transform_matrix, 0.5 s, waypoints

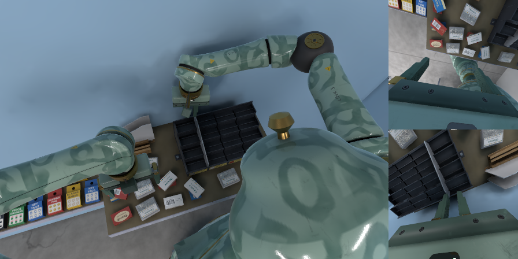R 480 -79 174, 1 0 -100, 37 93 0, 20. L 308 170 232, -5 0 -100, -15 -99 0, 110. Base. Camera 82 127 869, 42 -24 -87, -45 -89 3
right matrix: -0.930 0.368 0.005 0.480 0.368 0.930 0.003 -0.079 -0.004 0.005 -1.000 0.174; gripper: 0.020
left matrix: 0.987 -0.155 -0.045 0.308 -0.155 -0.988 0.005 0.170 -0.046 0.002 -0.999 0.232; gripper: 0.110
base: 0.000 0.000 0.000

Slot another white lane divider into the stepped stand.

right matrix: -0.182 0.983 0.029 0.507 0.983 0.182 0.000 0.032 -0.005 0.029 -1.000 0.170
left matrix: 0.987 -0.155 -0.046 0.308 -0.155 -0.988 0.004 0.170 -0.046 0.003 -0.999 0.232
